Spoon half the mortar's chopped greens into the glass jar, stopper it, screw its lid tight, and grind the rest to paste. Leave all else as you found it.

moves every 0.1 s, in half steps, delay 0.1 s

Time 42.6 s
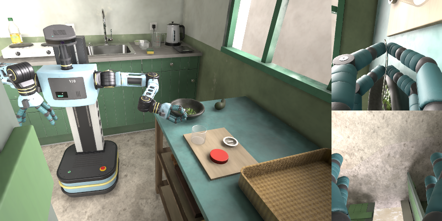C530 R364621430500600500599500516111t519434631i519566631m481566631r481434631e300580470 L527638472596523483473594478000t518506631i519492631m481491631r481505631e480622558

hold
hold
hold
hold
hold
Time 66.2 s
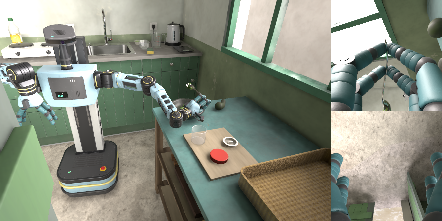C530 R364621430500600500599500516111t519434631i519566631m481566631r481434631e300580470 L558624493577480561496594535000t518506631i519493630m481492630r481505630e477617524

hold
L480500476498518503500
L460502450496534507500
L446502431493546507500
L440502426493550507500
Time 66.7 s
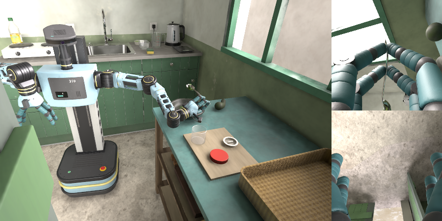C530 R364621430500600500599500516111t519434631i519566631m481566631r481434631e300580470 L554625487584483552498594534000t518506631i519493630m481492630r481505630e479616529

L441502424493550507500
L441502424495550509500
L442502422495552509500
L442502422495552509500
L442504422492552509500
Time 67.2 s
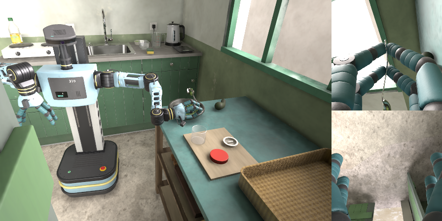C530 R364621430500600500599500516111t519434631i519566631m481566631r481434631e300580470 L543626470598491518504596529000t518506631i519493630m481492630r481505630e480616536

L442504422492552509500
L444504423493552507500
L444504423495552509500
L444504423495552509500
L444504423494554510500
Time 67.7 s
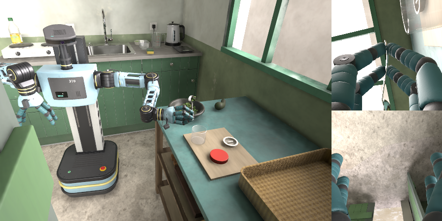C530 R364621430500600500599500516111t519434631i519566631m481566631r481434631e300580470 L531627452598497481507597522000t518506631i519493630m481492630r481505630e481616539

L445504422494554510500
L445502422492554509500
Re503502499 L443504420493554507500e500494500
L445504422495554509500
L446502424495554509500
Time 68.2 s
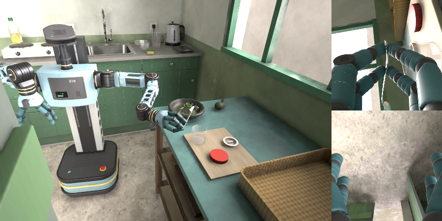C530 R364621430500600500599500516111t519434631i519566631m481566631r481434631e300580470 L518629433582502442507599514000t518506631i519493630m481492630r481505630e481616540

L448500428494552510500
L462490444485542517500
L475476464480530525500
L494460487472518534500
L506450501466510540500
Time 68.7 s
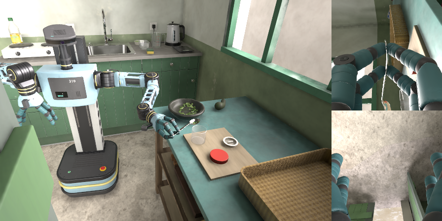C530 R364621430500600500599500516111t519434631i519566631m481566631r481434631e300580470 L511626421563504422495600501000t518506631i519493630m481492630r481505630e481615540

L514444511464504544500
L517442515463502545500
L516440517463500545500
L517440518463500545500
L517440518466500545500
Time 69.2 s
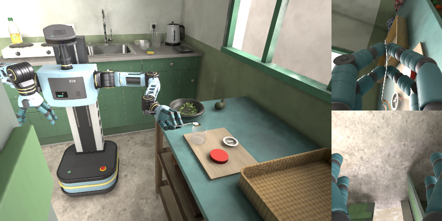C530 R364621430500600500599500516111t519434631i519566631m481566631r481434631e300580470 L515615424560503420463589475000t518506631i519493630m481492630r481505630e481615544

L522444521466500545500
L530450528464500544500
L539456536463500545500
L546460540463500545500
L549462542463500545500
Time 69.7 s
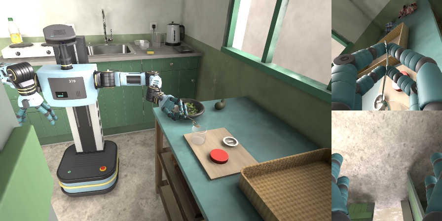C530 R364621430500600500599500516111t519434631i519566631m481566631r481434631e300580470 L522605430559502420436562454000t518506631i519493630m481492630r481505630e481616549

L549466542463500545500
L551468543462500547500
L557476549461500549500
L563482555459500552500
L568490558458500554500
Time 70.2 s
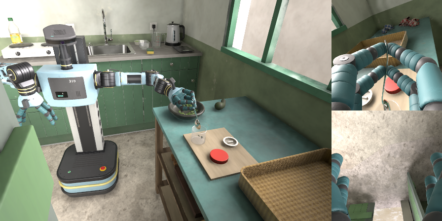C530 R364621430500600500599500516111t519434631i519566631m481566631r481434631e300580470 L533599438559501419422525443000t518506631i519493630m481492630r481505630e481617555

L566492557459500552500
Re503502499 L548494541470500538500e498512511
hold
hold
hold
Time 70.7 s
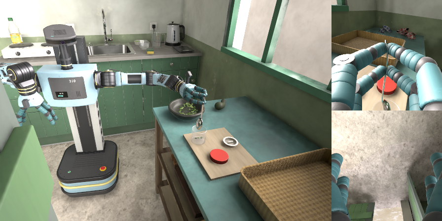C530 R364621430500600500599500516111t519434631i519566631m481566631r481434631e300580470 L544598446559499419419489442000t518506631i519493630m481492630r481505630e480619558

hold
hold
L476468485514498481500
L456442476530498467500
L455448493543490472500
